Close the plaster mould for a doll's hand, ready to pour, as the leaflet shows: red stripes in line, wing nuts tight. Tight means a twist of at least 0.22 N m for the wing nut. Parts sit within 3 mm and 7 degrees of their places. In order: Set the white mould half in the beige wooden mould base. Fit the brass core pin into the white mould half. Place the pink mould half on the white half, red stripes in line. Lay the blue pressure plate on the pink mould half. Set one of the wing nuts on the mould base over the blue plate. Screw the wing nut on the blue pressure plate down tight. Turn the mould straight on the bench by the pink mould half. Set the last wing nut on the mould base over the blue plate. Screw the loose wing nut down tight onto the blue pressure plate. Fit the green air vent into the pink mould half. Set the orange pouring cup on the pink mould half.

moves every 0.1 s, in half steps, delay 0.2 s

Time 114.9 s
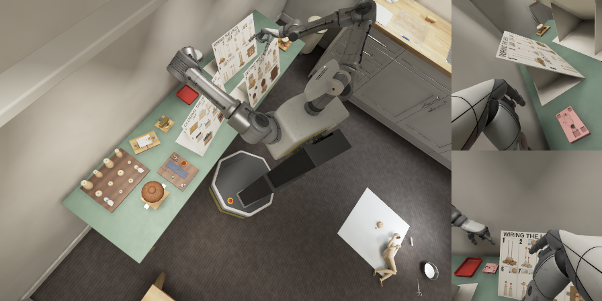C567 R597768519457580459431500572074t509490633i517612634m506547581r489543572e697672491 L507806501489599510448502414063t510503634i516395635m507453580r489456571e492702408

L551570486500500500500
L551568486
L542556488
L529540491
L516520494
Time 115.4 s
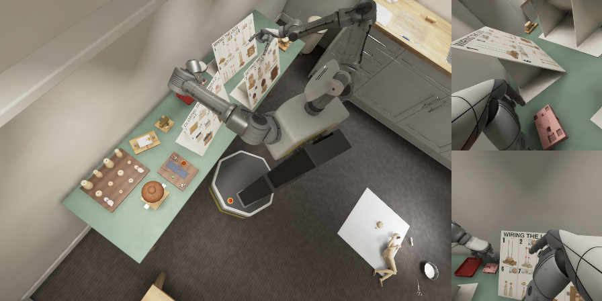C567 R597768519457580459431500572074t509490633i517612634m506547581r489543572e697672491 L517829498488599509444501417064t510504634i516394635m507453580r489456571e492724406

hold
hold
hold
hold
hold
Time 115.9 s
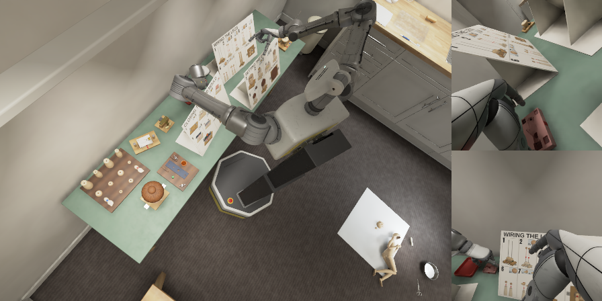C567 R597768519457580459431500572074t509490633i517612634m506547581r489543572e697672491 L521834497488599510444501417064t510504634i516394635m507453580r489456571e492732404

L502498499
L503498500
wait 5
L499502498
L494518502
L492534506
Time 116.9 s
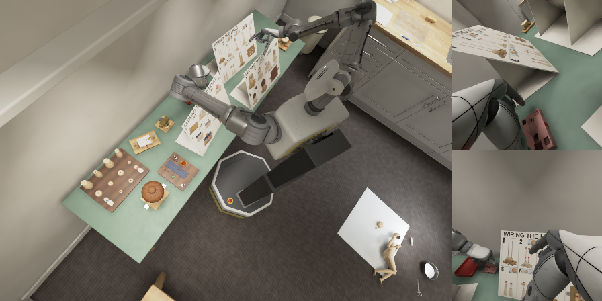C567 R597768519457580459431500572074t509490633i517612634m506547581r489543572e697672491 L521834497488599510444502417064t510504634i516394635m507453580r489456571e493732404

L494540505
L495534504
L500520500
hold
hold
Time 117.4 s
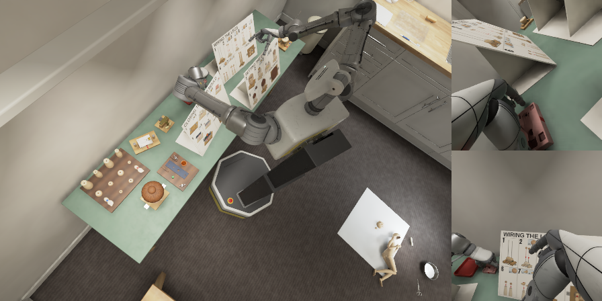C567 R597768520457580459431500572074t509490633i517612634m506547581r489543572e697672491 L520842499488599510444502417064t510504634i516394635m507453580r489456571e496737407

hold
Li500501500
Lt500497500i500504500
Lt501493500i500508500
Lt501491500i500510500
Lt501490500i500505500
